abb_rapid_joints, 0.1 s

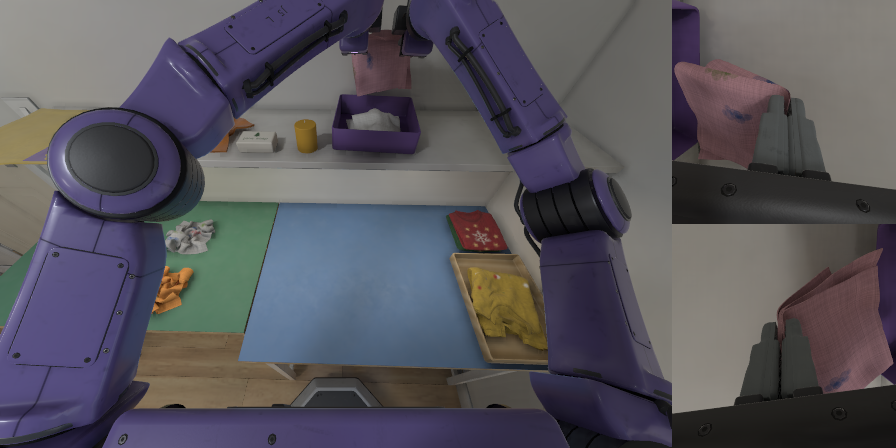R joints 102 21 120 65 -115 -87 -22, 744 -152 604, 93 -3 -38, -37 6 -93, 6. L joints 127 -6 71 39 -78 -59 -24, 739 -47 609, 92 -14 -37, 38 0 93, 4. Torso joints 763. Base. Head 0 50. Camera 127 0 715, 64 0 -77, 0 -100 0
T_ROB_R: MoveAbsJ [101.7,20.6,120.1,65.3,-114.7,-87.3,-22.3], vmax, fine, tool0;
T_ROB_R: g_MoveTo 6.2;
T_ROB_L: MoveAbsJ [126.5,-6.1,71.3,38.7,-78.2,-59.5,-24.3], vmax, fine, tool0;
T_ROB_L: g_MoveTo 3.8;
Set_torso [763.2];
Set_base [0.0,0.0,0.0];
Set_head [0.0,50.0];

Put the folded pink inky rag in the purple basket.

T_ROB_R: MoveAbsJ [101.1,20.0,119.3,64.4,-116.1,-85.2,-22.6], vmax, fine, tool0;
T_ROB_R: g_MoveTo 2.3;
T_ROB_L: MoveAbsJ [125.8,-6.0,70.8,38.5,-78.9,-58.3,-24.6], vmax, fine, tool0;
T_ROB_L: g_MoveTo 5.5;
